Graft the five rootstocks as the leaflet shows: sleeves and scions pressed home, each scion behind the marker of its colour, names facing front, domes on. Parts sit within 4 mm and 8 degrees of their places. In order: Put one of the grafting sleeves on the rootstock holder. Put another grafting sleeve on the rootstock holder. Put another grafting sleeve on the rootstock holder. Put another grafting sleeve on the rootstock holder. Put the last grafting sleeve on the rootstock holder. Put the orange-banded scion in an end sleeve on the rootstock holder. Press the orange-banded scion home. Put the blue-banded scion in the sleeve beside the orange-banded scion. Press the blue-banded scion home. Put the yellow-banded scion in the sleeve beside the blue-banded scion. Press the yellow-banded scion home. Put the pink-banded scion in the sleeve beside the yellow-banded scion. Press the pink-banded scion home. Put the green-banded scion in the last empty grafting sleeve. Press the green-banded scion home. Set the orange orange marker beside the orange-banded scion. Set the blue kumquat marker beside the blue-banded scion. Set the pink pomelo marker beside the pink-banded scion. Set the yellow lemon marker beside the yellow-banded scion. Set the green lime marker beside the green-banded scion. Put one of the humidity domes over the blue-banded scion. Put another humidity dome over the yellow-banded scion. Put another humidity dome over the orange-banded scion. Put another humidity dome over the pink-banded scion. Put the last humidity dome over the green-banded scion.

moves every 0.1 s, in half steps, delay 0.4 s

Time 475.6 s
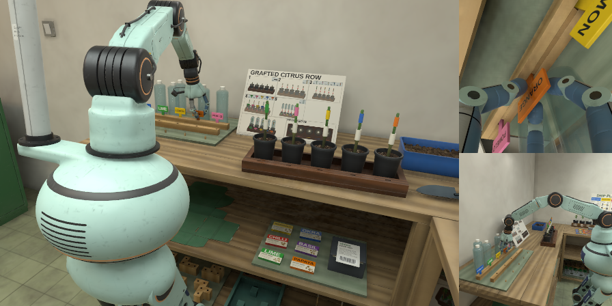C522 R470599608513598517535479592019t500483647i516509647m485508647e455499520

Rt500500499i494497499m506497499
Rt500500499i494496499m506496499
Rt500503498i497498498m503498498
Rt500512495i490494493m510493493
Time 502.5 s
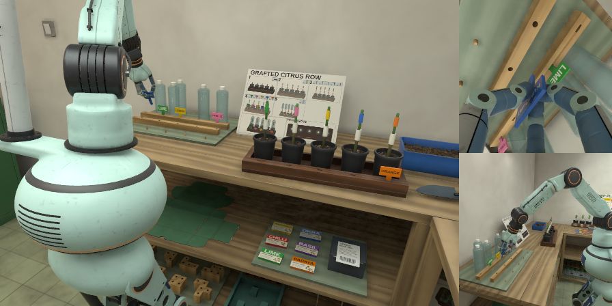C522 R419576596515592536531461587000t500490646i505504644m495504645e423464507

R582484415486500501500
R583486416486500501500
R585486417489498501500
R586486419489498501500
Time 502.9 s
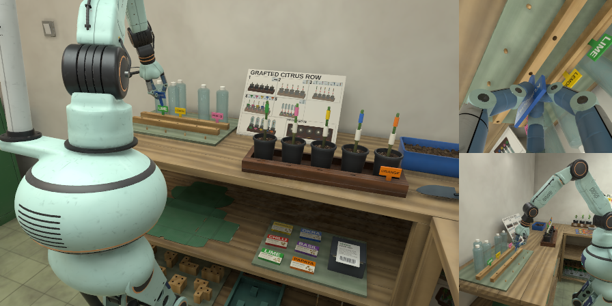C522 R435572577514595529530468590000t500490646i505504644m495504645e431453495

R588488420489500501500i478486482
R588490423489500501500
R591488422489498501500
R591488422489498501500
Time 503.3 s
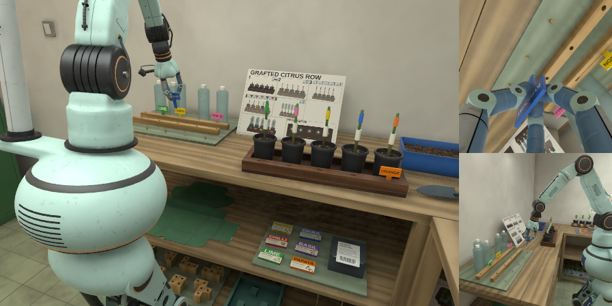C522 R454569558512597521530476592000t500490646i505504644m495504645e439446485

R591488425490500502500
R594488425490500502500
R594486428492500501500
R595484429492500501500
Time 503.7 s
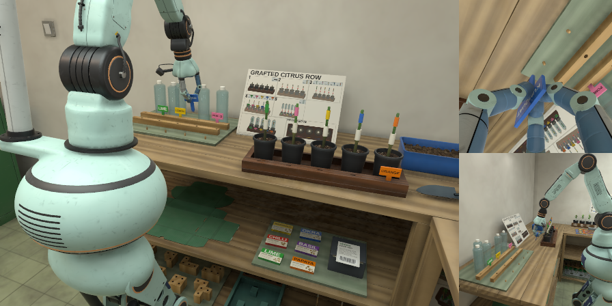C522 R473566542511598515529483594000t500490646i505504644m495504645e445443476

R595482429492500501500
R595480429492498501500
R597480430493498499500
R600480430493500499500
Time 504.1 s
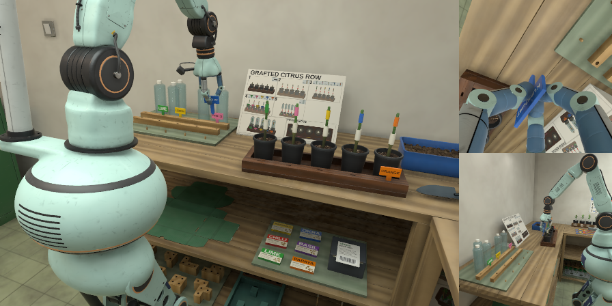C522 R493563526508599509529489595000t500490646i505504644m495504645e450441470

R598482432492500501500
R600486433493500502500
R600490436494500500500
R603496436494500500500
